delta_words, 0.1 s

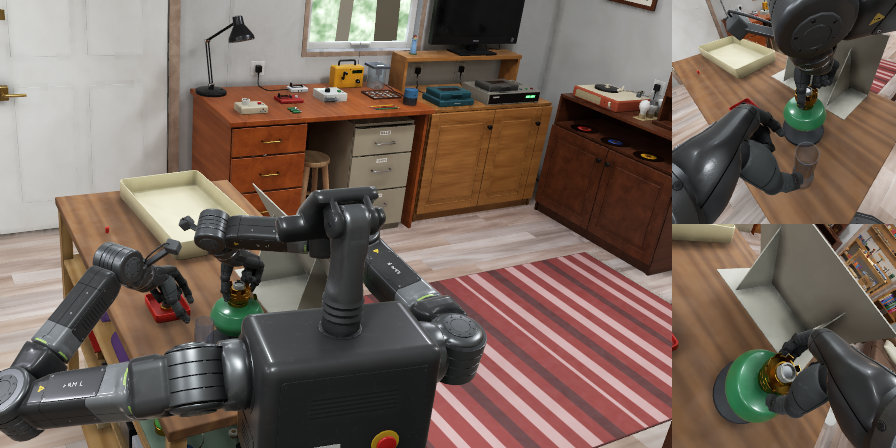R -136 894 1506, 0 100 0, 61 0 79, 56, tips 16 12 124, 25 83 125, 7 83 125, -9 39 59, -21 40 54. L -228 857 1355, 54 84 4, 6 1 -100, 39, tips 16 -10 124, 15 -83 125, 6 -43 74, -10 -40 66, -22 -39 60. Base. Camera 1049, 4 42 91, 99 -10 0

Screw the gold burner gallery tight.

R right 0 ccw 17 open 9t500493500i499506500m500506500r500500503l500500502 L right 0 close 1t500500500i500500500m500500500r500500499l500500500 B500500500
